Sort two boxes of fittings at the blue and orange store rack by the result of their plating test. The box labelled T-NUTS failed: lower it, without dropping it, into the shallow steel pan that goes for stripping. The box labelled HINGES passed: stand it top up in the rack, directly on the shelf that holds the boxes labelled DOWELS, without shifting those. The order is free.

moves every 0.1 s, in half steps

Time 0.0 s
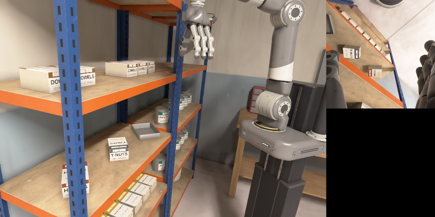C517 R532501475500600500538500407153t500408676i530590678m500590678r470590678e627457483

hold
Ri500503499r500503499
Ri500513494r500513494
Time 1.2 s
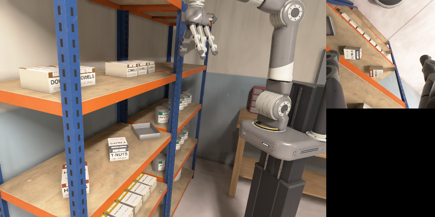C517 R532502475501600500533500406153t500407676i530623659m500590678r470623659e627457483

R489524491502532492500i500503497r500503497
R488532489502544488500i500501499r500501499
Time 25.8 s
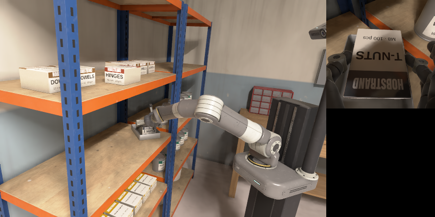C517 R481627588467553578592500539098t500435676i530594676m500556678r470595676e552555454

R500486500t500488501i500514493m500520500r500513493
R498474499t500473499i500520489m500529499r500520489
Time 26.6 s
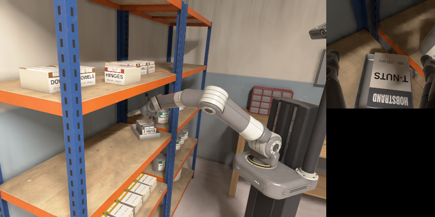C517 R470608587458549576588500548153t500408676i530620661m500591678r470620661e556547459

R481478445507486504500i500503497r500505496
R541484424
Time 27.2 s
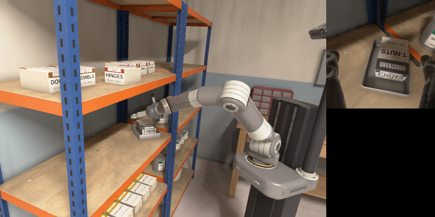C517 R483604564453548574585501553153t500407676i530617663m500591678r470625657e573538440

R561510445498502496500
R552508458496500495500
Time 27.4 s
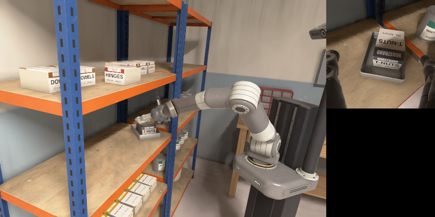C517 R490605557454549574585501553153t500407676i530619662m500591678r470625656e579537434

R539506472
R529506482498502499500
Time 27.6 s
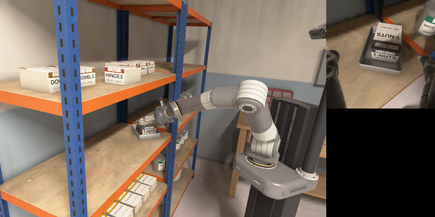C517 R494606554454550573585500553153t500407676i530619662m500591678r470625657e583535431

R516504493
R505502499
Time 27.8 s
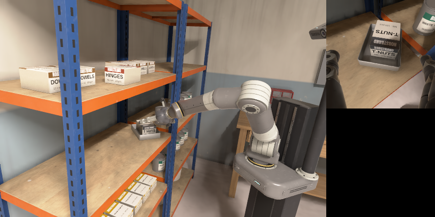C517 R496607553454550573585501553153t500407676i530619662m500591678r470625657e585535430

hold
R500500500
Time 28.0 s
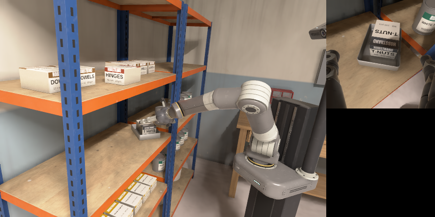C517 R496607553454550573585500552153t500407676i530619662m500591678r470625657e585536430

hold
hold
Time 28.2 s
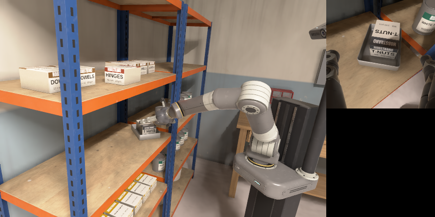C517 R496607553455550574585500552153t500407676i530619662m500591678r470625657e585536430

hold
hold
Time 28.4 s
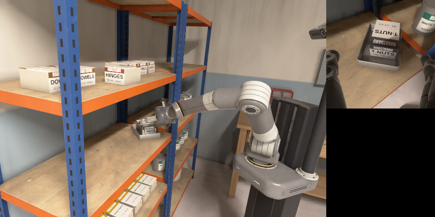C517 R496607553455550574585500552153t500407676i530619662m500591678r470625657e585536430

hold
hold
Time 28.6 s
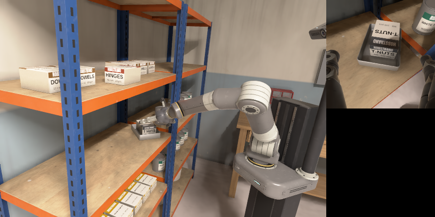C517 R496607553455550574585500552153t500407676i530619662m500591678r470625657e585536430

hold
hold
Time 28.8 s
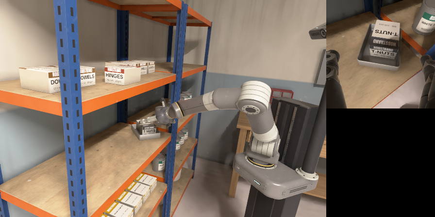C517 R496607553455550574585500552153t500407676i530619662m500591678r470625657e585536430

done
